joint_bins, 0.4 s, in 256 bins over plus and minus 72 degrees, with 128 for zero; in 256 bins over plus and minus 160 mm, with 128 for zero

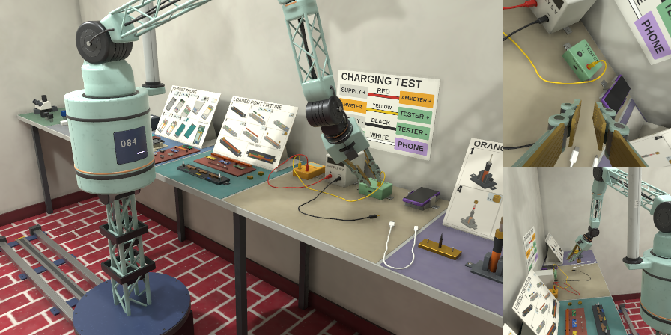R joints -22 63 101 -74 -34 -32, 795 509 132, 15 64 -75, 69 48 54, 24. Torso joints 325. Base. Camera 1479 -757 670, -66 67 -34, 71 70 -1

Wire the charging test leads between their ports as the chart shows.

128 129 127 129 136 187 36 128 128 128 128
